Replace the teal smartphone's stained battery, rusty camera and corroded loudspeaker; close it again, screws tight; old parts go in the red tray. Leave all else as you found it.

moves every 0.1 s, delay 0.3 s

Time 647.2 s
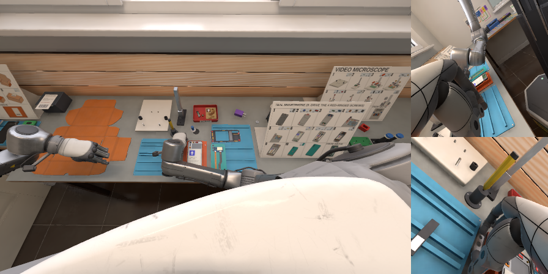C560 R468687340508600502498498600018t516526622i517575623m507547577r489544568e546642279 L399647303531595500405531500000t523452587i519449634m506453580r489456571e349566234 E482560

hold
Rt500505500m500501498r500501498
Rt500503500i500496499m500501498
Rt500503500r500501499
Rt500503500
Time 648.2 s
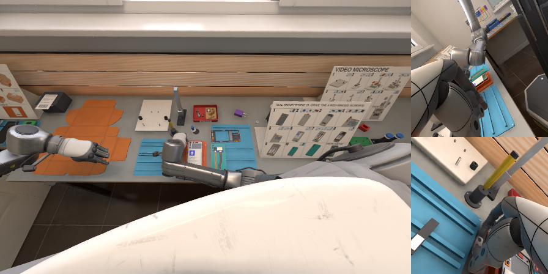C560 R468687340509600502498498600009t517534621i518569622m507548571r489545563e546642279 L399647303531595500405531500000t523452587i519449634m506453580r489456571e349566234 E482560

Rt500502500
Rt500502500i500497499
Rt500502500
Rt500502500i500497499
Rt500502500
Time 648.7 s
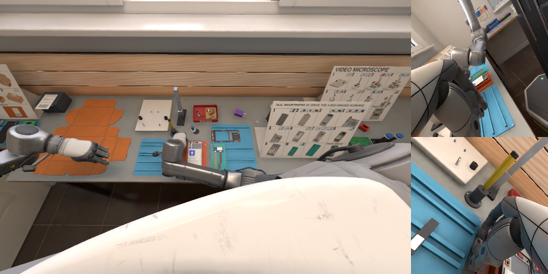C560 R468687340509600502498498600004t517536621i519565622m507548571r489545563e546642279 L399647303531595500405531500000t523452587i519449634m506453580r489456571e349566234 E482560

Rt500502500
Rt500502500i501497500
Rt500502500m500501499r500501499
Rt500502500i501496499m500501498r500501498
Rt500503500
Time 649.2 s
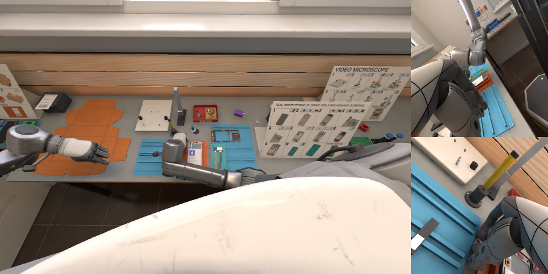C560 R468688340509600502498498600000t518539621i519563622m507548571r489545563e546642279 L399647303531595500405531500000t523452587i519449634m506453580r489456571e349566234 E482560

Rt500503500i500497499m500500498r500501498
hold
Rt500502500i500497500
Rt500502500i500497500
hold
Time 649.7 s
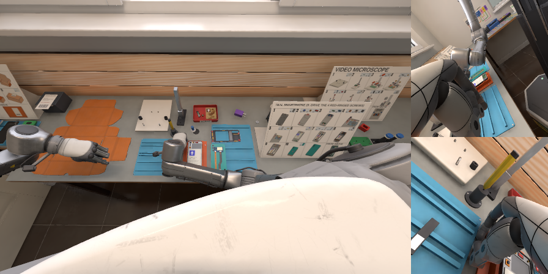C560 R468688340509600502498498600000t518542621i520560622m507549569r489546561e546642279 L399647303531595500405531500000t523452587i519449634m506453580r489456571e349566234 E482560

Rt500502499i501497499
Rt500503499
hold
Rt500502500
Rt500499502i499500502m500499513r500497511
Rt500501502i499498502
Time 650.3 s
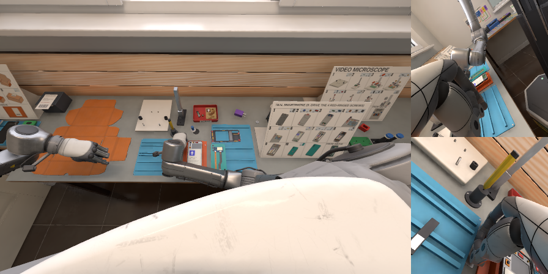C560 R468688340509600502498498600000t519544621i520557622m507548568r489547560e546642279 L399647303531595500405531500000t523452587i519449634m506453580r489456571e349566234 E482560

Rt500502501
Rt500502500i500499500m500500502r500500502
R501500500t500506498i501495497m500500497r500500497
Ri501494497
Rm500500496r500500497
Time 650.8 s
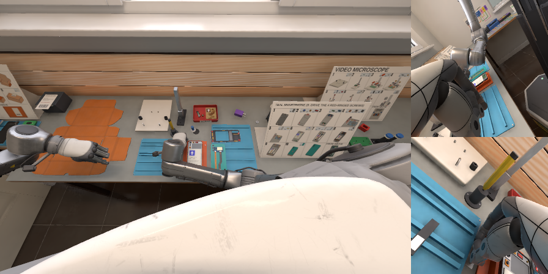C560 R468687340508600502498498600000t519544622i519557624m507547580r489544571e546642280 L399647303531595500405531500000t523452587i519449634m506453580r489456571e349566234 E482560

Rm500500497r500500497
Rr500500497
R501499499t499501499i500499499r500500499
R501498499t498488501i499512501m500500502r500500503
R501496499t496477501i497524501m500499504r500500505
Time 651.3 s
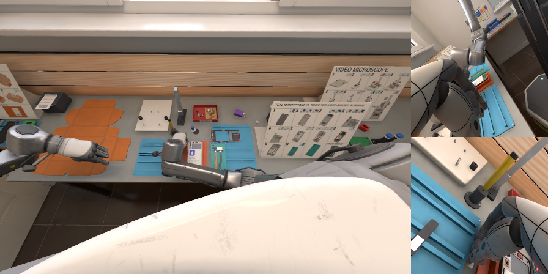C560 R468687340508600502498498600000t519545622i520556623m507547575r489544566e546642279 L399647303531595500405531500000t523452587i519449634m506453580r489456571e349566234 E482560

R501495499t496476501i497524501r500500505
R501494498m500500502
R501494496m500501502
R501495494500501500500
R501495492
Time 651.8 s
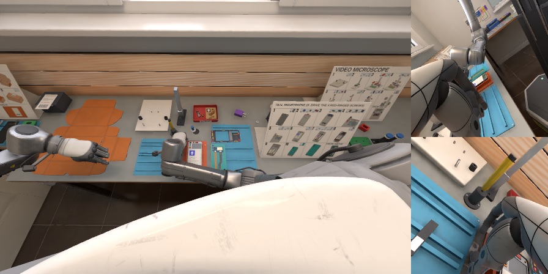C560 R468686340508600502498498600027t515520623i516582625m507546579r489544571e546642279 L399647303531595500405531500000t523452587i519449634m506453580r489456571e349566234 E482560

R501496492
R501496493
R501497495
R501498496500501500500
hold
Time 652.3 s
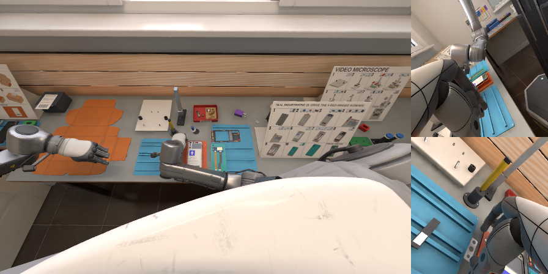C560 R468684337509600502499498600030t514518623i516583624m507547580r489544571e546643277 L399647303531595500405531500000t523452587i519449634m506453580r489456571e349566234 E482560

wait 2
R501500499t500502499i500498499
R501502499500501500500t500501499i500499500
R501504498t500509498i501492498m500500498r500500499
R502505498500502500500t500500499i500498500m499500500r499500500
R502505499t500499500i501498499r499500500
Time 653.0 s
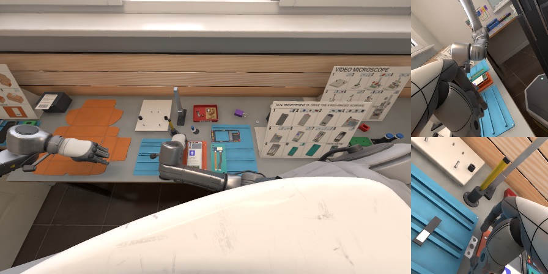C560 R468683335509600502500498600029t515519623i516582624m507547580r489544571e545643276 L399647303531595500405531500000t523452587i519449634m506453580r489456571e349566234 E482560

R502505499500501500500t500499500i500502500m500500501r500500501
Ri500501500
R501502499t500501500
hold
hold
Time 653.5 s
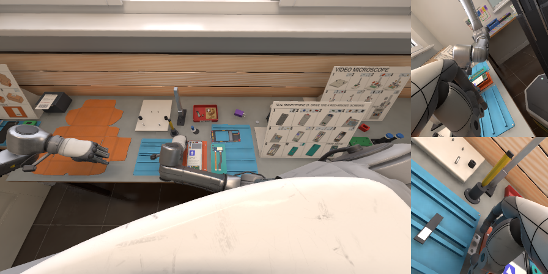C560 R468686335509600502503498600025t515522622i517579623m506547580r489544571e545643275 L399647303531595500405531500000t523452587i519449634m506453580r489456571e349566234 E482560

hold
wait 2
R501501500
hold
R501501499
hold
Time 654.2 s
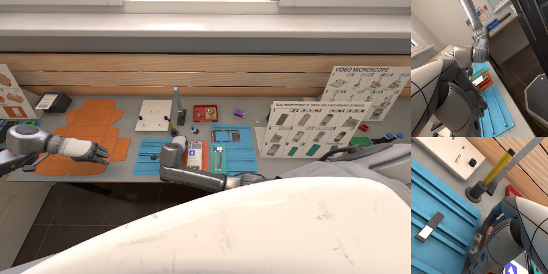C560 R468687335509600502503498600025t515522622i517579623m507547580r489544572e545643275 L399647303531595500405531500000t523452587i519449634m506453580r489456571e349566234 E482560

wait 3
R501501500t500500501
hold
R501502499
hold
hold
R501501500t500503500i500497500
Rt501505500i501495500
hold
Rt501504500i501496500
Rt500504500i500496500
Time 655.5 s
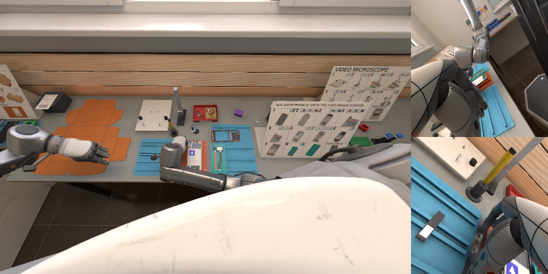C560 R468687335509600501502498600023t515523622i517578623m507547580r489544572e545643275 L399647303531595500405531500000t523452587i519449634m506453580r489456571e349566234 E482560

Rt500501500i500499500r500500499
Rt500504499i500496499m500500498r500500498
R502502499t500504499m500500496r500500497
Ri501495499r500500497
Rm500500497r500500497
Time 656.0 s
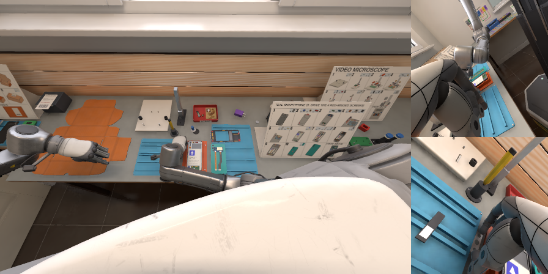C560 R468687335509600502503498600018t516527622i517576623m507547580r489544572e545643275 L399647303531595500405531500000t523452587i519449634m506453580r489456571e349566234 E482560

Rm500500497r500500497
hold
Rm500500497r500501498
R501501499
hold
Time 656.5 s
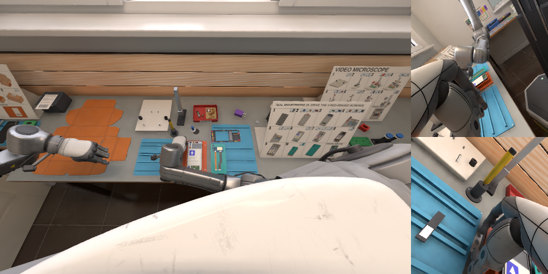C560 R468687335509600502503498600019t516527622i517576623m507547575r489544567e545643275 L399647303531595500405531500000t523452587i519449634m506453580r489456571e349566234 E482560

hold
R501500499
hold
R502499499
R502497499
R501494500t500505500i500495499r500500499
R501491500t500505499i500496499m500500499r500501498
R501489500t500499501i500501501m500500508r500499507
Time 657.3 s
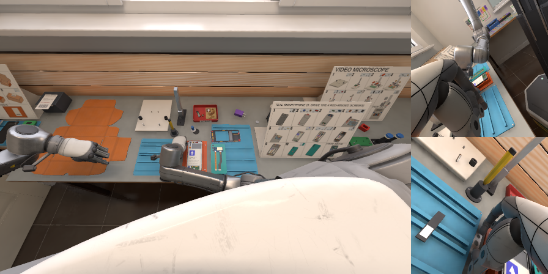C560 R468687335509600502503498600013t516530621i518571622m507547572r489545565e545643275 L399647303531595500405531500000t523452587i519449634m506453580r489456571e349566234 E482560

R501490499m500499508r500498507
Rm500500507r500499506
R501498500
R501499499t500499500i500501500
R501499499t499495500i499504500
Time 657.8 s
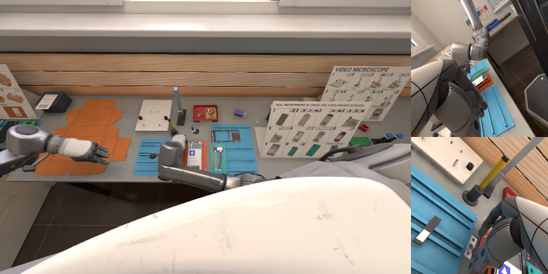C560 R468683335509600502503498600013t516530622i518571623m507546580r489543571e545643275 L399647303531595500405531500000t523452587i519449634m506453580r489456571e349566234 E482560

Rt499492500i499507500
hold
hold
hold
hold
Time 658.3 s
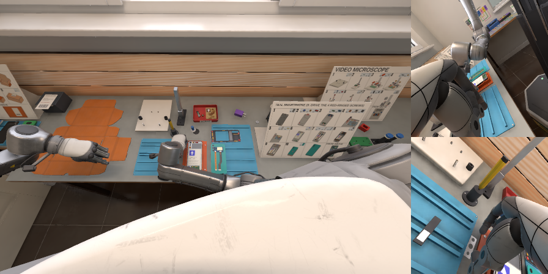C560 R468683335509600502503498600023t515523622i517578623m507547580r489544571e544643275 L399647303531595500405531500000t523452587i519449634m506453580r489456571e349566234 E482560

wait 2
R501501499
R501503499
R502504498
R502505498
R502506498
R501505499
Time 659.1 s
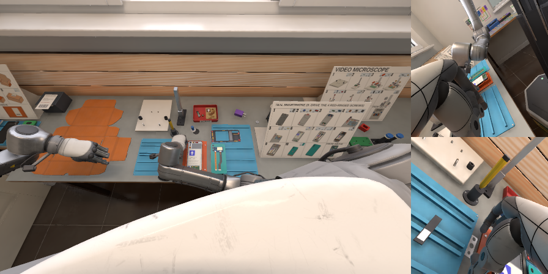C560 R468684334509600502503498600025t515522622i517579623m507547580r489544571e545643275 L399647303531595500405531500000t523452587i519449634m506453580r489456571e349566234 E482560

R501503499
R501502500
hold
hold
R501499499
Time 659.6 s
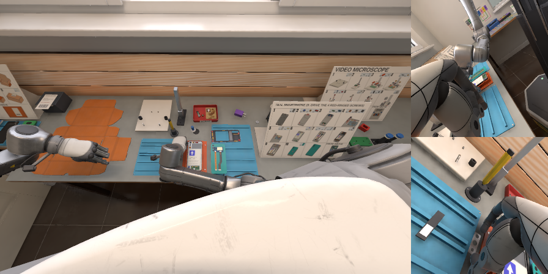C560 R468686334509600502503498600025t515522622i517579623m507547580r489544571e545643274 L399647303531595500405531500000t523452587i519449634m506453580r489456571e349566234 E482560

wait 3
R501501500
R501502500
R501502499
R501502499
hold
hold
